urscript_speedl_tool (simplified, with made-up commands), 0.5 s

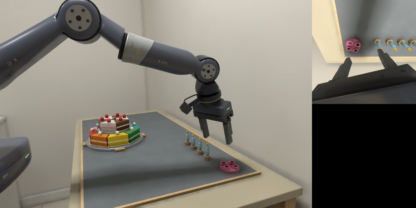R 180 237 649, 22 96 18, -64 0 77, 74. Base. Camera 348, -1 19 98, 100 5 0

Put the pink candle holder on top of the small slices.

speedl(in_tool([0.002, -0.070, 0.072, -0.08, -0.05, -0.21]), a=5)
rq_move(84)
set_base([0.000, 0.000, 0.000])
